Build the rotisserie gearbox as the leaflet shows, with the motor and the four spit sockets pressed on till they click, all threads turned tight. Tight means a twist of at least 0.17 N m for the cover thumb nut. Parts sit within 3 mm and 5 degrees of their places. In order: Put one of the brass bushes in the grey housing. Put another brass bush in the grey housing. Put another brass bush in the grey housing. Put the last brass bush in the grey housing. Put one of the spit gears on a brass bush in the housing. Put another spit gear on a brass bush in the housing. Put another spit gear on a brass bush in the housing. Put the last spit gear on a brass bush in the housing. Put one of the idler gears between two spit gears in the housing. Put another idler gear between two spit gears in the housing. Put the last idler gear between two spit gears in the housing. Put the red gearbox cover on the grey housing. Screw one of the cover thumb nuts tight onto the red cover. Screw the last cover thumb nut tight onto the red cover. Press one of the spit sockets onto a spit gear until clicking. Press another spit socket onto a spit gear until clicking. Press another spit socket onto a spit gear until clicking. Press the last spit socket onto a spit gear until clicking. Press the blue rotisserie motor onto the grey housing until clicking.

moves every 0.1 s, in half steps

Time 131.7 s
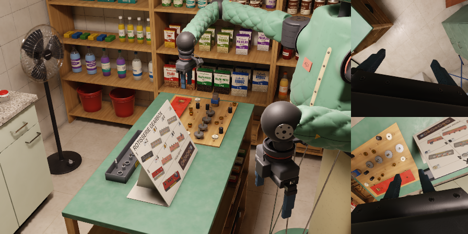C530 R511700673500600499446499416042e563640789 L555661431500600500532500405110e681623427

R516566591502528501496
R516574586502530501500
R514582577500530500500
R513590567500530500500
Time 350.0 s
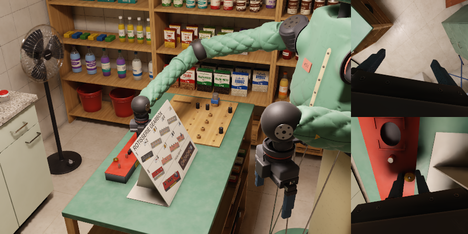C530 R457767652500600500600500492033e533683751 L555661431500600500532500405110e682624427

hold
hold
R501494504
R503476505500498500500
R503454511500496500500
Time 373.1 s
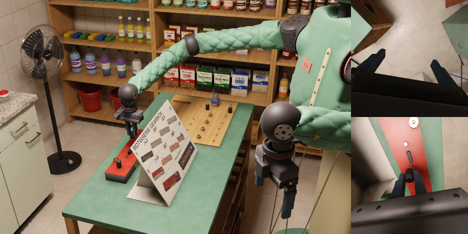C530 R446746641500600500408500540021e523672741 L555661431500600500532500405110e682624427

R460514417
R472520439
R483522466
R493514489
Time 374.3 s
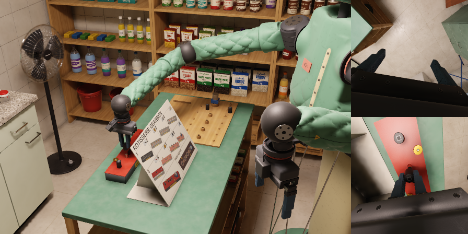C530 R439752627500600500408500539021e517676727 L555661431500600500532500405110e682624427

R501538504
R499532502
R501520502
R503516503
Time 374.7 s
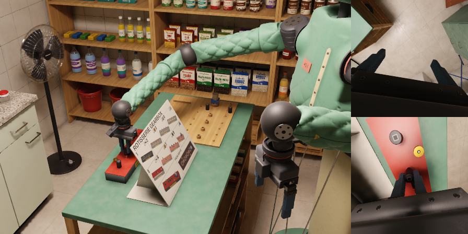C530 R439759627500600500408500539021e517680725 L555661431500600500532500405110e682624427

R501508502
hold
hold
hold
R500504500
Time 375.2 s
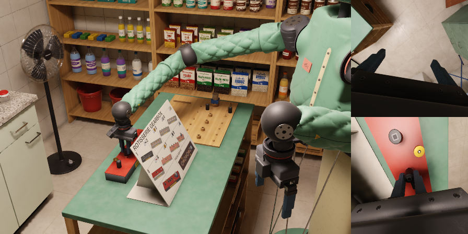C530 R439760627500600500408500539021e517680725 L555661431500600500532500405110e682624427

R502510501
R501514502
R499516502
R500516500
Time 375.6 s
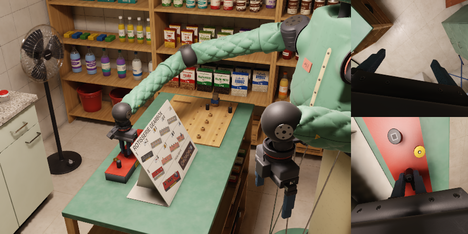C530 R439762627500600500408500539021e517681724 L555661431500600500532500405110e682624427

R500518500
R500518500
R499514502
hold
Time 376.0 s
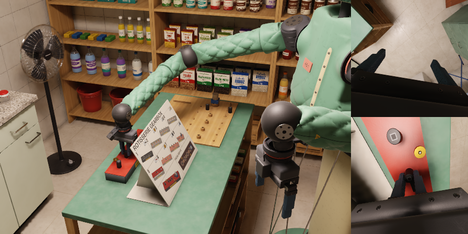C530 R439763627500600501408500539021e517681724 L556661431500600500532500405110e681624427

hold
R500508500
R500502500
R500494500
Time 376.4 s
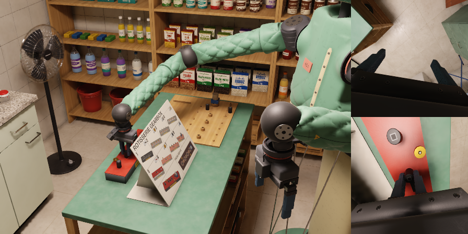C530 R439763627500600501408500539021e517681724 L555661431500600500532500405110e681624427

R500488500
R500486500
R502484501
hold
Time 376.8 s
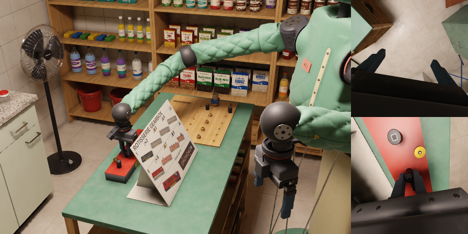C530 R439762627500600501408500539021e517681724 L555661431500600500532500405110e682624427

R499488502
hold
hold
R499498502
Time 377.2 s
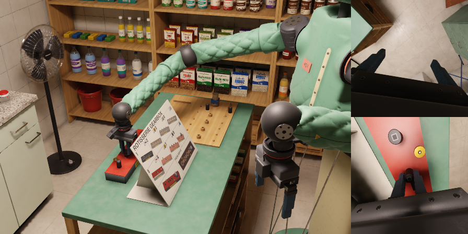C530 R439762627500600500408500539021e517681725 L555661431500600500532500405110e682624427

R499504502
R499510502
R499510502
hold
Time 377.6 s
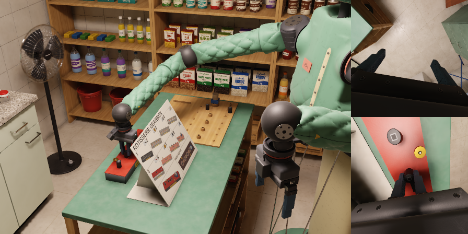C530 R439763627500600500408500539021e517681724 L556661431500600500532500405110e682624427

R499506502499500502512
hold
hold
R501500502
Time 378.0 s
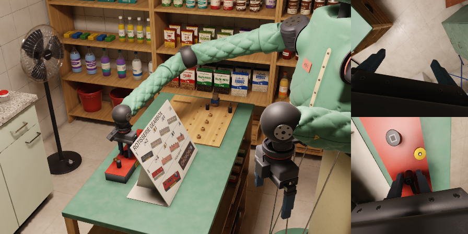C530 R439764627500600500408500539033e517682724 L555661431500600500532500405110e681624427

R503490503
R505468504e491488489
R507448511e490478497
R518440537500498500500
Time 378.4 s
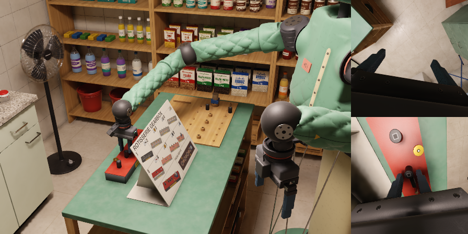C530 R439759627499600500408499539033e517678726 L555661431500600500532500405110e682624427

R535448569499496498500
R544462595499494498500
R550478605500494500500
R553492608500494500500
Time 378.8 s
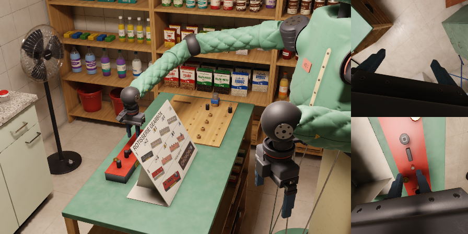C530 R448751644500600500407500536033e524673744 L555661431500600500532500405110e682624427

R555496609500494500500
R558498605501494498500
R561498604501494498500
R562498600501494498500
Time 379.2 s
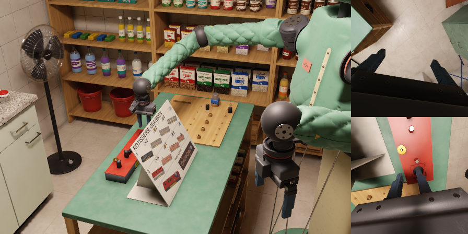C530 R461751668500600500405499531033e537669763 L555661431500600500532500405110e682624427

R566498599500494500500
R569498596498494499500
R572500595499494498500
R574500593501494498500
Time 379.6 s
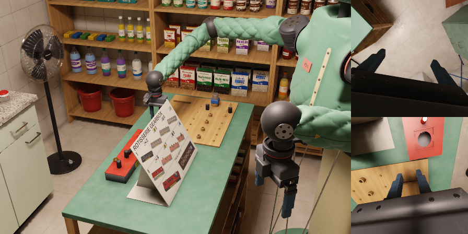C530 R475751688500600500404500527033e553663780 L555660431500600500532500405110e682624427

R577498590500494500500
R578498586500494500500
R582498588500494500500
R584498582501494498500
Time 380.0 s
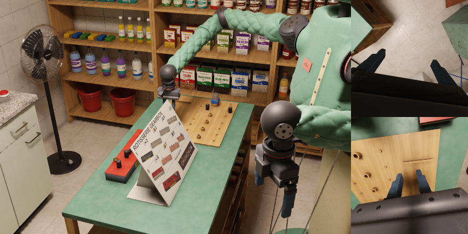C530 R489751704499600500403499523033e570654793 L555660431500600500532500405110e681624427

R586498580501494498500
R587498579500494500500
R589498579500494500500
R589498579
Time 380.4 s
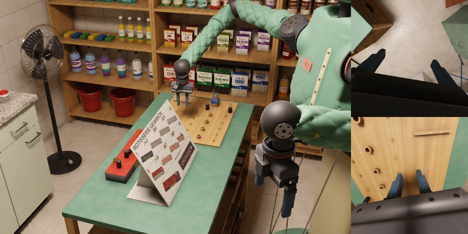C530 R509751722499600500402499518033e588642802 L555660431500600500532500405110e681624427

R589498579499494498500e579448528
R587498579498494499500e581452522
R587500579500494500500
R587506579500494500500
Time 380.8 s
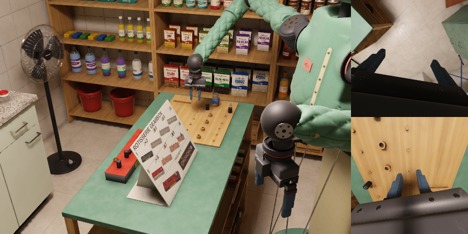C530 R527751738499600500401499514033e606630808 L555660431500600500532500405110e681624427

R588516577501494498500
R577532569501496498500
R568546560500496500500e530482503
R545550539500496500500
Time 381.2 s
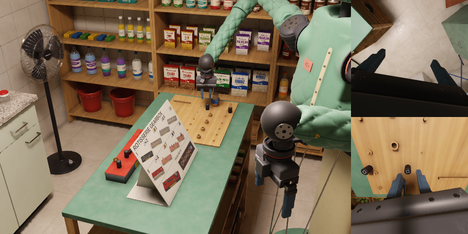C530 R542759752500600500401500511033e618621809 L555661431500600500532500405110e681624427

R521542519
R508528507
hold
hold
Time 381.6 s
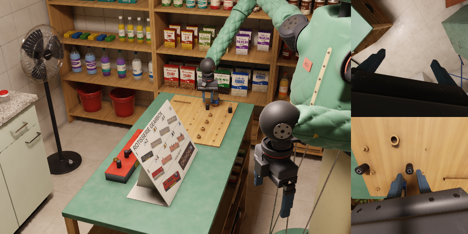C530 R543764753500600500401500510033e617622809 L555661431501600500532500405110e680623427

hold
hold
hold
R502520499
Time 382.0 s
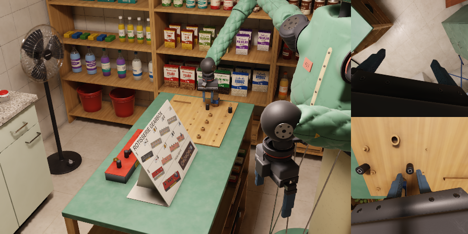C530 R544764753500600500401500510033e617622809 L555660431500600500532500405110e681624427

R501542498500502500500
R501548498
R501536502
R502518501
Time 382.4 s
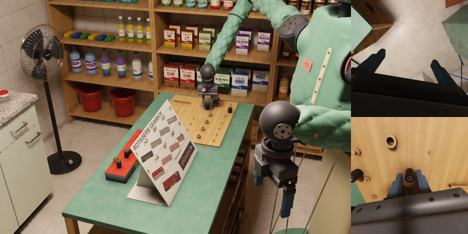C530 R543773753500600500401500511033e611626808 L555661431501600500532500405110e680624427

hold
hold
R504496501500500500468
hold
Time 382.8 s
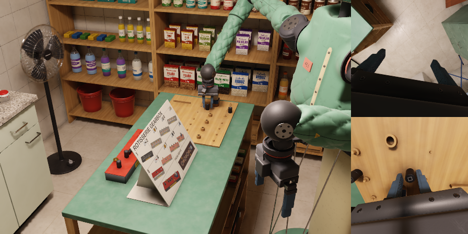C530 R544773753500600500401500511033e610626808 L555660431500600500532500405110e681624427

hold
hold
hold
hold
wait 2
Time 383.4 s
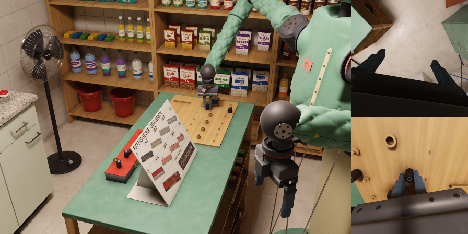C530 R543773753500600500401500511021e610626808 L555661431500600500532500405110e681624427

R501476498
R495454494
R474440475500502500500
R452442452500504500500
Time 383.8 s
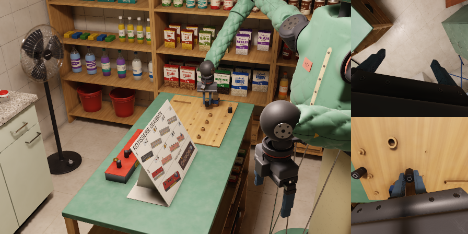C530 R541766751500600500401500511021e613624808 L555660431500600500532500405110e681624427

R434452436500506500500
R425464431500506500500
R421474428500506500500
R419478428499506502500
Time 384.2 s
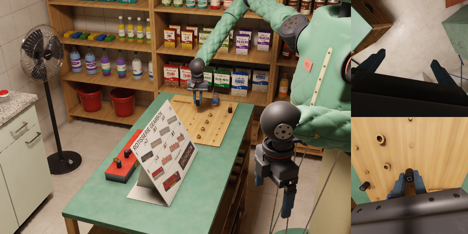C530 R526758738501600500401501516021e603631807 L555661431500600500532500405110e680623427

R421480428499506502500
R422478426499506502500
R422478426500506500500
R423480429500506500500
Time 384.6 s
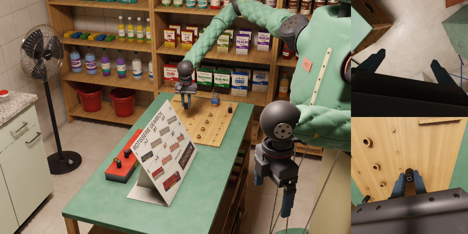C530 R510754723500600500402500520021e589641803 L555660431500600500532500405110e681624427

R420480426501506502500
R420480426501506502500
R422480426500506500500e411548450
R422480426500506500500e408538445
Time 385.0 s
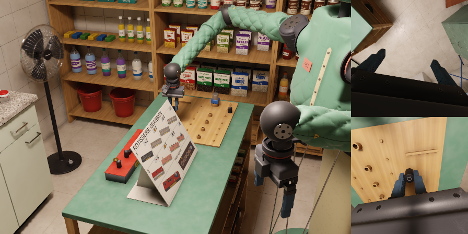C530 R493751707501600500403500524021e573651795 L555661431500600500532500405110e681624427

R423480424499508502500e411538442
R425482423499508502500
R429484422499506502500
R428484420500506500500
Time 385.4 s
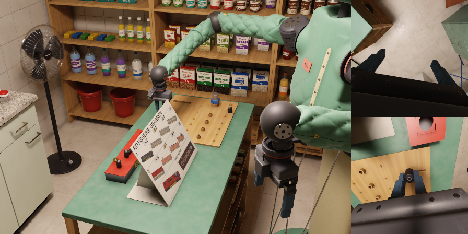C530 R479748693500600500404500529021e557658784 L555661431500600500532500405110e681624427

R429486418500506500500
R431488417499506502500
R438490414501506502500
R441492411499506502500e422524412
